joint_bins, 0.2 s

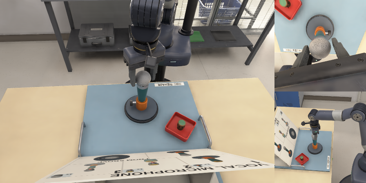R joints 5 29 77 0 73 -37, 525 -41 177, 1 0 -100, 53 -85 0, 60. Torso joints 455. Camera 957 -11 606, -66 -7 -75, -13 99 2

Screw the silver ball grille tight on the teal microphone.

128 128 128 128 128 43 140 128
